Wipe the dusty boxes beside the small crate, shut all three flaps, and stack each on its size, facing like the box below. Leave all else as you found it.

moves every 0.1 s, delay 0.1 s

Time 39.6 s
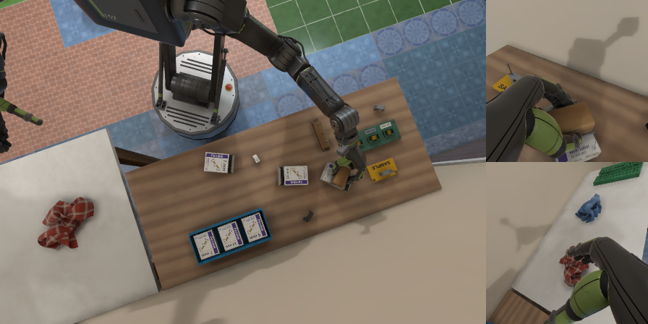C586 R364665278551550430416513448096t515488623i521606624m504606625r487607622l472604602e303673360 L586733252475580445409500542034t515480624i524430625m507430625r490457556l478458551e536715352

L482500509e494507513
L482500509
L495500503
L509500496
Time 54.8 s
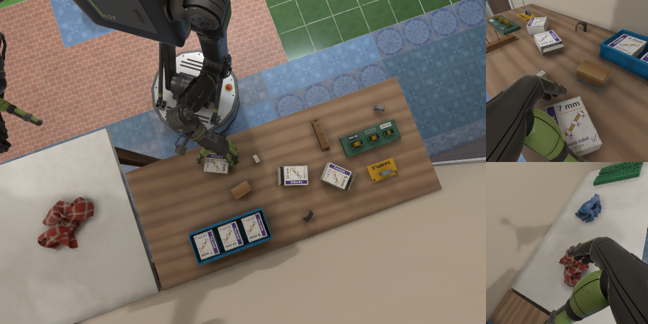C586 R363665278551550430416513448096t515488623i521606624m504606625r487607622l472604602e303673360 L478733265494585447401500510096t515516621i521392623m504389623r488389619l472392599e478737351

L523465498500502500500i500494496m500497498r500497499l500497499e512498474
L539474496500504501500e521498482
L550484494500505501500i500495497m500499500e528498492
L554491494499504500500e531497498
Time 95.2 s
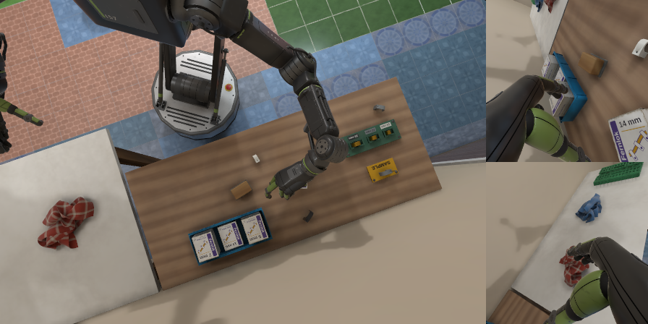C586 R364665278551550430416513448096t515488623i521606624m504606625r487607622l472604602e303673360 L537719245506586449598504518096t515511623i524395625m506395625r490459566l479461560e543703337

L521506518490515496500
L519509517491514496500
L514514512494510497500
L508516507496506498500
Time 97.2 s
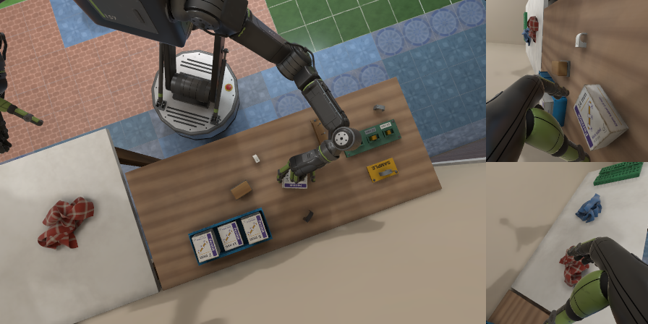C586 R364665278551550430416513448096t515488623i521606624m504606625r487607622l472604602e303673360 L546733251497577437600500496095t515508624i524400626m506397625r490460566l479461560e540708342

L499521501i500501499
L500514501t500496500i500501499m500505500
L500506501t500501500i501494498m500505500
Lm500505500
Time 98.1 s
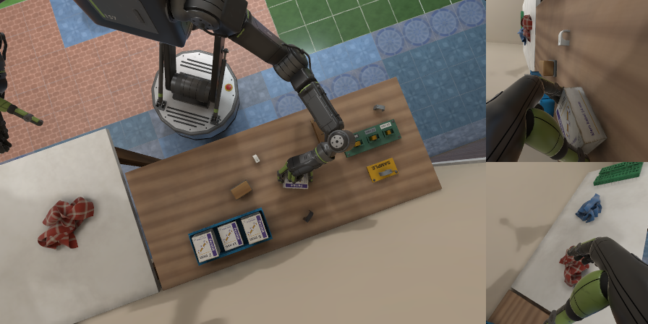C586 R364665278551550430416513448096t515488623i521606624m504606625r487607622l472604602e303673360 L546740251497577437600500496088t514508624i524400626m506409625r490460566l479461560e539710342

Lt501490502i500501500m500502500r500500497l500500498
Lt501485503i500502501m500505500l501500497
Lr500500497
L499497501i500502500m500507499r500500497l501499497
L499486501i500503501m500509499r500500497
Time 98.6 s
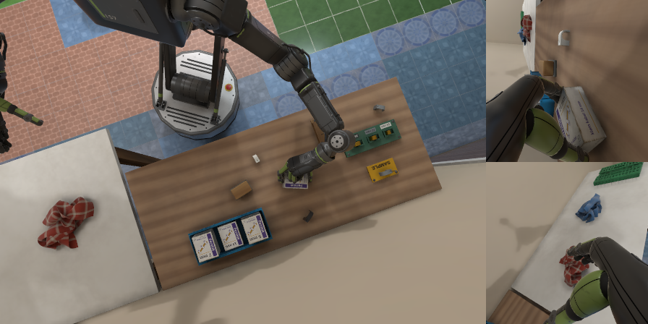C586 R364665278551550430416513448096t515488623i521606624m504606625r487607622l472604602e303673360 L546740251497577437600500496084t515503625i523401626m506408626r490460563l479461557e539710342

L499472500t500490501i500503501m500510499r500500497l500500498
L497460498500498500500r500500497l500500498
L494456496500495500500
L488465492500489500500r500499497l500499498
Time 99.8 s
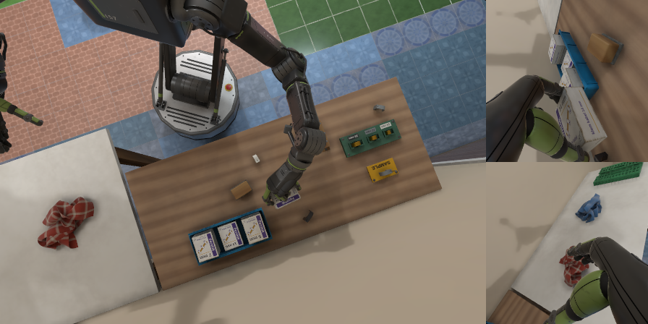C586 R364665278551550430416513448096t515488623i521606624m504606625r487607622l472604602e303673360 L531717238529578444589499545084t515504625i523401627m506408625r490458556l478459551e537711339

L478494483500481501500
L479495484500482500500
L479495484499482500500e480507475
L480495483499481500500
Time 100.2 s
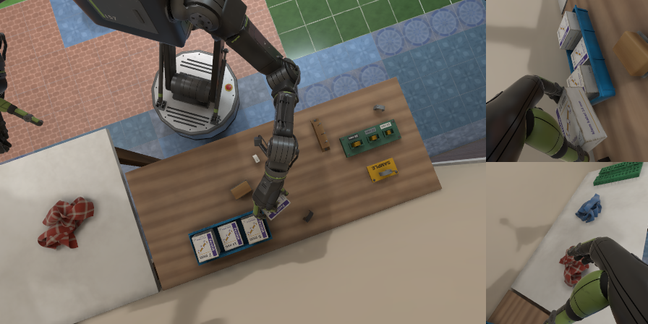C586 R364665278551550430416513448096t515488623i521606624m504606625r487607622l472604602e303673359 L522715230544578456571500571084t515504625i523401627m506408625r490457556l478458551e530713329

L480496483500481500500
L480496483500481500500
L480497484500481500500
L480497484499481500500
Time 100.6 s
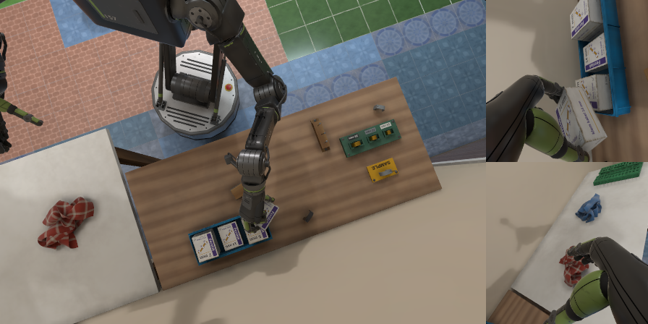C586 R364665278551550430416513448096t515488623i521606624m504606625r487607622l472604602e303673359 L513713222555578470548500588084t515504625i523401627m506408625r490457556l478458551e519714316

L480498483499482500500
L480498483500482499500
L481499482500481499500
L481499482500481500500
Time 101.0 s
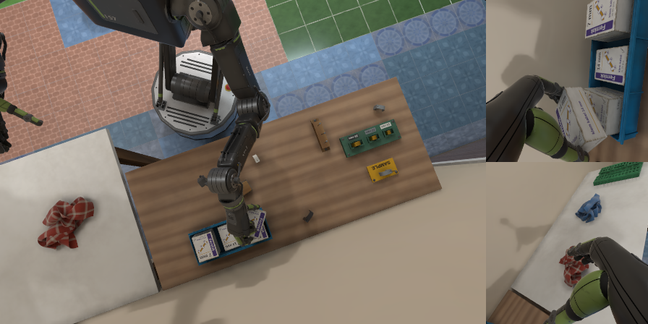C586 R364665278551550430416513448096t515488623i521606624m504606625r487607622l472604602e303673360 L505713215561578486521500598084t515504625i523401627m506408625r490457556l478458551e504712303

L481500483500482500500
L481500483499482500500
L481500483499482500500t498489502
L481500483500482500500
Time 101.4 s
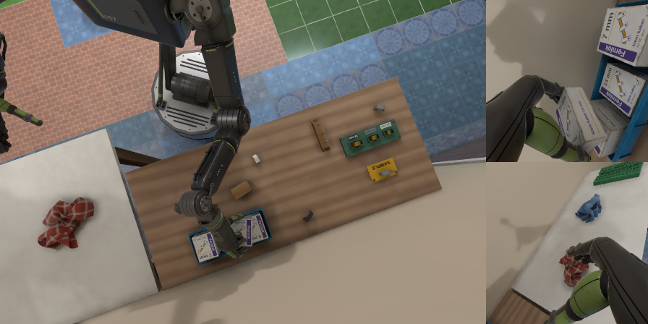C586 R364665278551550430416513448096t515488623i521606624m504606625r487607622l472604602e303673360 L498713208563578502496501600084t515504625i523401627m506408625r490457556l478458551e492707296

L482502484500483499500
L486507488500486499500
L492511494499491500500
L497508498t501488502
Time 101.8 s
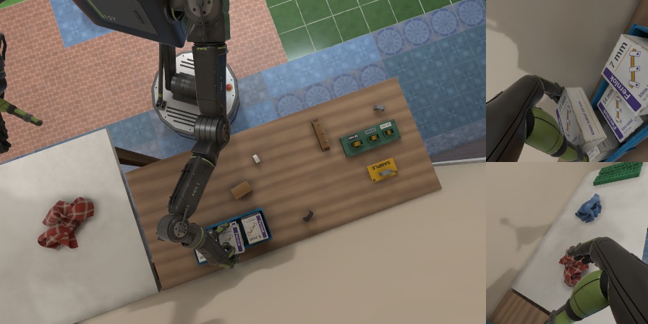C586 R363665278551550430416513448096t515488623i521606624m504606625r487607622l472604602e303673360 L490715202561577518471501596085t513505625i523401627m506408625r490457556l478458551e478695287

hold
hold
hold
L500500501
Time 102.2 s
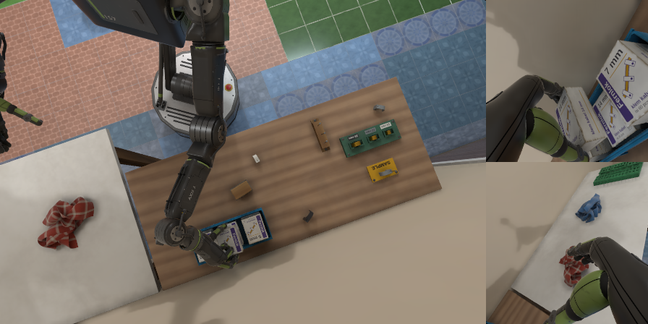C586 R364665278551550430416513448096t515488623i521606624m504606625r487607622l472604602e303673360 L489717201560578519468501595085t514504625i523401627m506408625r490457556l478458551e477694286

hold
L500504501
L501513502501499500500
L501520502501498500500
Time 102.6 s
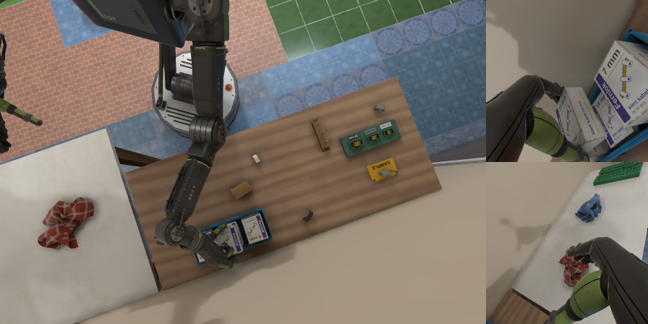C586 R363665278551550430416513448096t515488623i521606624m504606625r487607622l472604602e303673360 L489719201560578519468501595085t514504625i523401627m506408625r490457556l478458551e477695287

L500523501
L501520501
L501514502
L501507502t500495501i500501500m500504500
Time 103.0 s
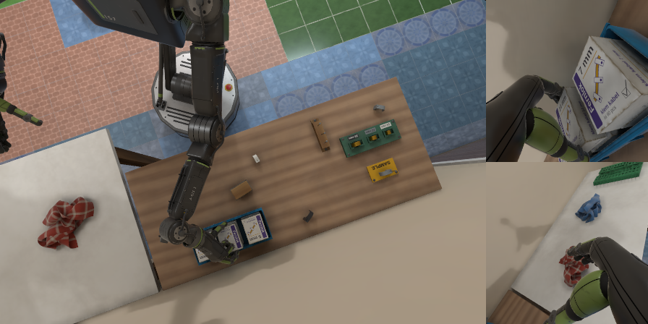C586 R363665278551550430416513448096t515488623i521606624m504606625r487607622l472604602e303673360 L489729201560578521467500594085t514504625i523401627m506408625r490457556l478458551e475696288

L500502501t499500500i500501500m500501500
L500500501t500502500i500498500m500498500
Lt500502500m500495500
Lt501502500i500496499m500487500r500501502l500501501
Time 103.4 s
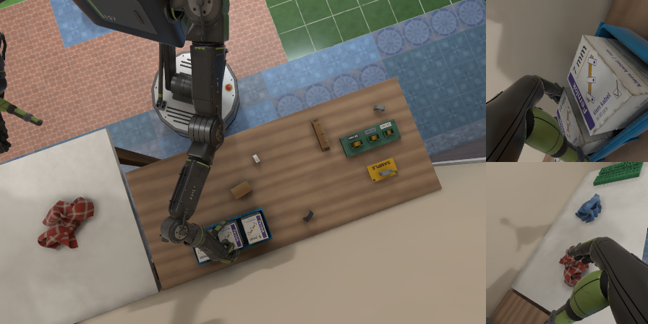C586 R364665278551550430416513448096t515488623i521606624m504606625r487607622l472604602e303673360 L489730201560578520467501594090t514508624i523401626m506407625r490457556l478458551e475696288

Lt502503499i500496499m500487500r500504504l501502505
Lt501504499i500496499m500492500r500501505l500501504
Li500497499r500501503l500501503
Lr500499504l500501504
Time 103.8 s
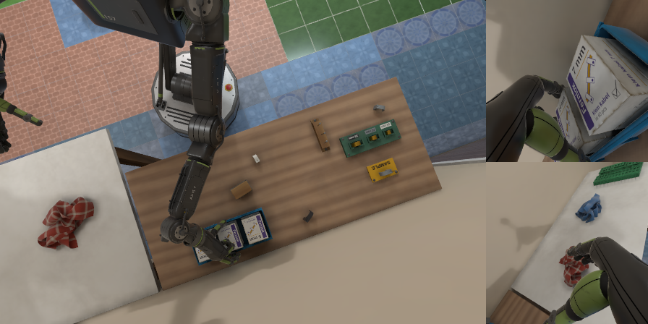C586 R363665278551550430416513448096t515488623i521606624m504606625r487607622l472604602e303673360 L489730201560578521467501594096t515512623i523396625m506394626r490459560l478460555e475697288

L502499502l501501504
Lr500499503
Lr500500502
Ll500500501
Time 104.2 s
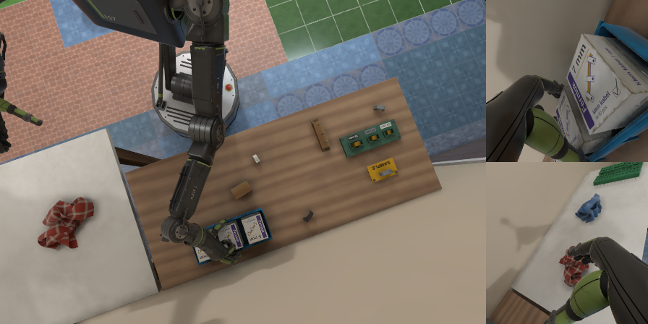C586 R364665278551550430416513448096t515488623i521606624m504606625r487607622l472604602e303673360 L489730202560578521467501594096t515512623i523395624m506394626r490459564l479461559e476697288

Lr500501501
L501497501r500501501
L501486501
L501474502
L499464505499501500500
L497460511497503500500
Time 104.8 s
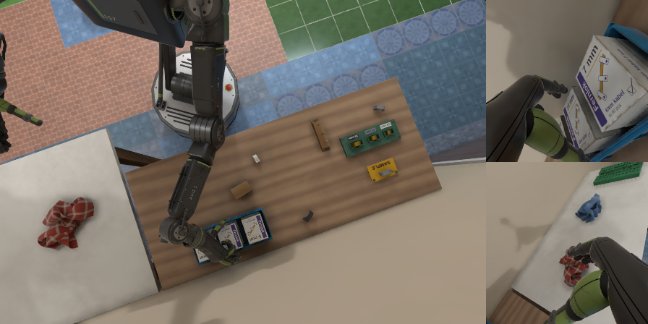C586 R363665278551550430416513448096t515488623i521606624m504606625r487607622l472604602e303673360 L489723202560578520467501594096t515512623i523395624m506394626r490460566l478461559e477696287

L494467521494506499500
L491478531492508498500
L489484538491510498500
L487487543489511498500
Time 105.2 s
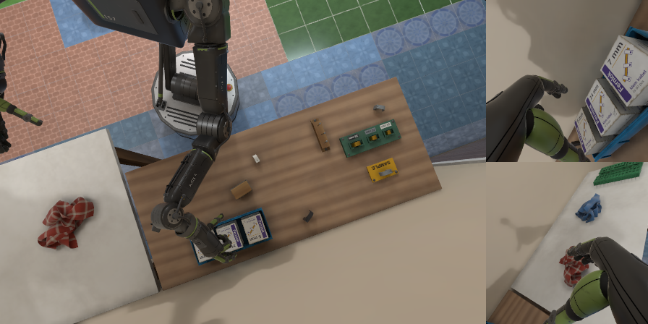C586 R363665278551550430416513448096t515488623i521606624m504606625r487607622l472604602e303673360 L486711209562578509475509596096t515512623i523395624m506394626r490460566l478461559e481704292

L488490542490510498500
L490492535492509498500
L493495523494506498500
L497498510
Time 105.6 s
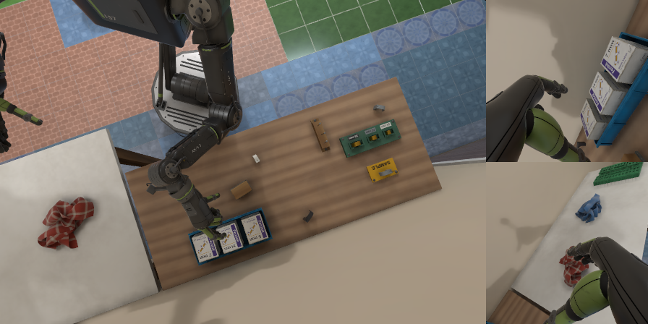C586 R363665278551550430416513448096t515488623i521606624m504606625r487607622l472604602e303673360 L481707226563576487491524597096t515512623i523395624m506394626r490460566l478461559e489717305

hold
hold
hold
L501499502
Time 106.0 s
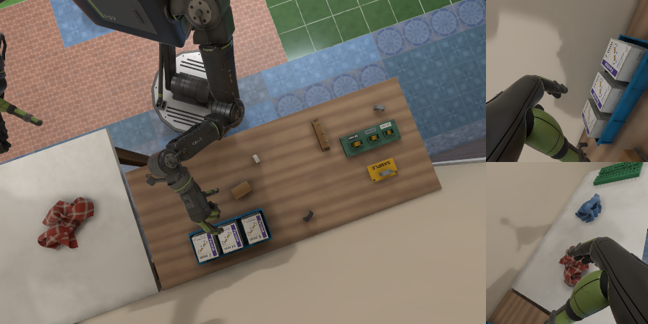C586 R363665278551550430416513448096t515488623i521606624m504606625r487607622l472604602e303673360 L481706228564575484493527596096t515512623i523395624m506394626r490460566l478461559e489718306

hold
hold
hold
hold
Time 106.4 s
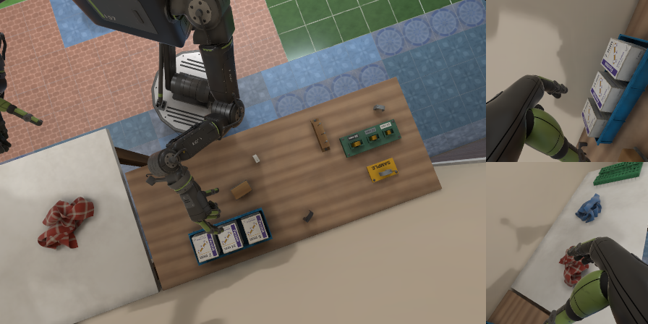C586 R364665278551550430416513448096t515488623i521606624m504606625r487607622l472604602e303673360 L481706228564575484493527596096t515512623i523395624m506394626r490460566l478461559e489718306

hold
hold
hold
hold
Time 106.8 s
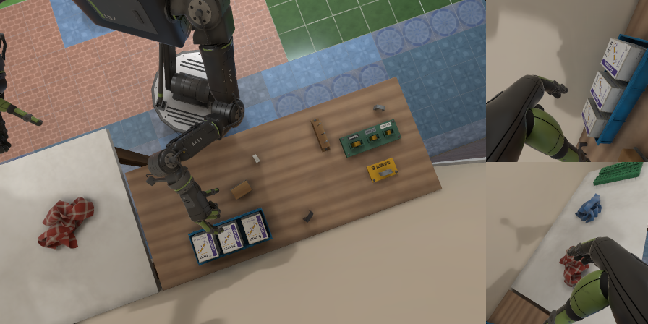C586 R363665278551550430416513448096t515488623i521606624m504606625r487607622l472604602e303673360 L481706228564575484493526596096t515512623i523395624m506394626r490460566l478461559e489718306

hold
hold
hold
hold
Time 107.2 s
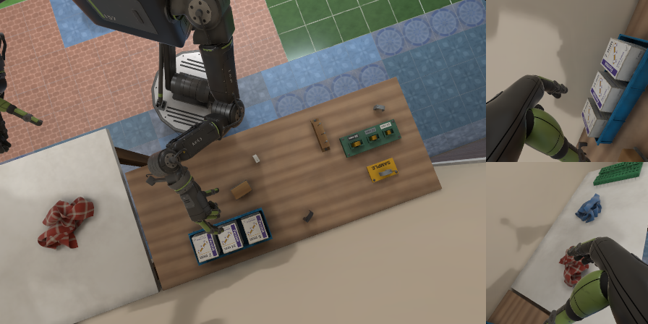C586 R363665278551550430416513448096t515488623i521606624m504606625r487607622l472604602e303673360 L481706228564575484493526596096t515512623i523395624m506394626r490460566l478461559e489718306

done
